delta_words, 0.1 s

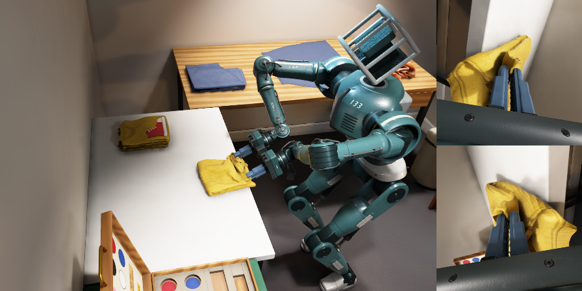R 116 1057 1254, -87 38 -31, 36 93 11, 4. L 161 1056 1134, -87 39 -30, -37 -92 -11, 5. Base. Camera 1100, 2 63 78, 100 -4 0

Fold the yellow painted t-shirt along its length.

R right 6 down 1 away 1 tipleft 1 open 10 L right 6 away 2 tipleft 1 open 10 B500500500
